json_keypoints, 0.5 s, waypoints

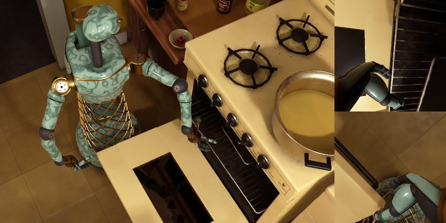R 248 -155 27, -15 96 -24, 4 -24 -97, 69, tips 13 -2 104, 18 81 106, 3 80 105. L 463 430 216, 47 83 -31, 14 28 95, 60, tips 12 -3 104, 17 -76 105, 3 -76 105. Camera 1214 -191 2097, -46 22 -86, 36 93 4
{"right": {"points": [266.6, -270.4, 56.3, 246.4, -144.8, 70.8, 249.8, -166.0, -16.0], "thumb": [13.0, -1.6, 104.2], "index": [17.6, 80.5, 105.5], "middle": [3.4, 80.2, 105.1]}, "left": {"points": [407.2, 331.1, 253.0, 469.0, 441.6, 253.7, 457.8, 419.0, 177.3], "thumb": [12.4, -2.9, 104.2], "index": [16.7, -76.1, 105.3], "middle": [3.1, -75.7, 105.1]}}

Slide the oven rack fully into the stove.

{"right": {"points": [266.5, -270.1, 56.4, 246.4, -144.5, 70.9, 249.8, -165.8, -16.0], "thumb": [13.2, -1.7, 104.2], "index": [17.5, 79.8, 105.5], "middle": [3.4, 79.9, 105.1]}, "left": {"points": [395.8, 405.2, 249.9, 456.6, 515.8, 253.5, 446.1, 496.4, 178.6], "thumb": [12.5, -2.9, 104.2], "index": [20.9, -71.3, 106.0], "middle": [3.2, -75.1, 105.1]}}
